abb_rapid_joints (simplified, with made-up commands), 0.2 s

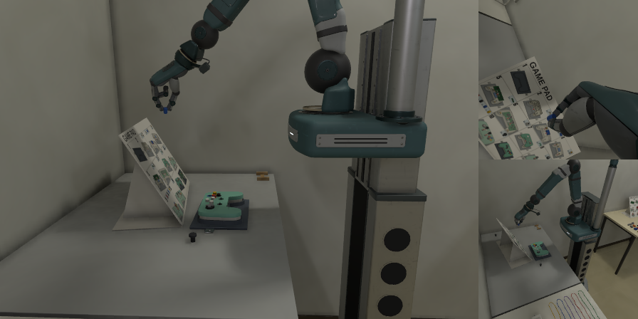R joints 10 4 134 0 -33, 512 -89 1105, 11 -36 -93, 96 27 2, 0, tips 15 37 124, 16 58 125, 7 44 63. Torso joints 717. Base. Camera 231 900 1178, 6 -97 -23, -100 -6 -1
MoveAbsJ [10.4,3.7,133.6,-0.4,-33.2], v10, fine, tool0;
g_MoveTo 0.0;
Set_thumb [15.2,36.9,123.8];
Set_index [15.8,58.0,125.1];
Set_middle [6.9,44.5,63.3];
Set_torso [717.4];
Set_base [0.0,0.0,0.0];

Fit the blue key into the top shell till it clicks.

MoveAbsJ [10.5,3.8,133.6,-0.4,-33.2], v300, fine, tool0;
g_MoveTo 0.2;
Set_thumb [16.9,46.7,120.4];
Set_index [17.7,48.7,121.8];
Set_base [-59.0,-0.7,1.6];
